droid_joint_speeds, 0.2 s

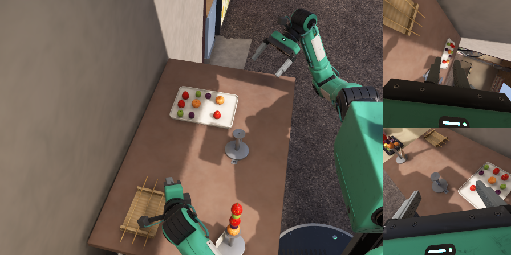R joints -8 54 66 130 -71 101 -11, 349 -456 297, 62 52 -59, 64 -77 0, 110. L joints 77 37 -66 91 -68 50 52, 681 37 240, 19 -87 -46, 6 -46 89, 24. Torso joints 601. Base. Camera 607 678 1228, 1 -66 -75, -100 -2 0

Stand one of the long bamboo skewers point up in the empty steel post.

[0.00, 0.00, 0.00, 0.00, 0.00, 0.00, 0.00, 0.00, 0.12, -0.17, -0.22, -0.24, -0.06, 0.10, 0.63, 0.78, 0.000, 0.000, 0.000, 0.00]
